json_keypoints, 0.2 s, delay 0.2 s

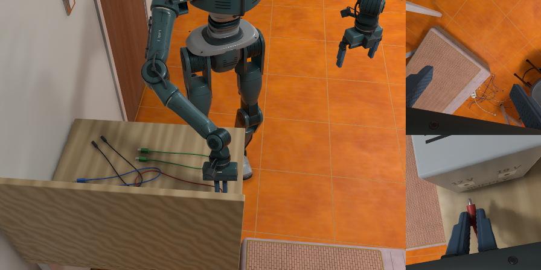R 643 -277 868, 43 -13 -89, -44 -89 -9, 11. L 479 266 1159, 0 0 -100, 0 100 0, 110. Base. Camera 1384 -591 2162, -60 21 -77, 36 93 -2
{"right": {"points": [591.4, -261.4, 975.4, 650.2, -262.8, 869.7, 636.6, -290.4, 867.0]}, "left": {"points": [479.3, 265.6, 1278.8, 479.2, 330.6, 1158.8, 479.4, 200.6, 1158.8]}, "base": [0.0, 0.0, 0.000]}

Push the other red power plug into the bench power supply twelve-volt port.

{"right": {"points": [596.8, -264.1, 975.5, 653.4, -270.4, 869.4, 644.5, -288.3, 867.6]}, "left": {"points": [479.1, 265.8, 1278.8, 479.0, 330.7, 1158.8, 479.2, 200.7, 1158.8]}, "base": [-0.1, 0.0, 0.000]}
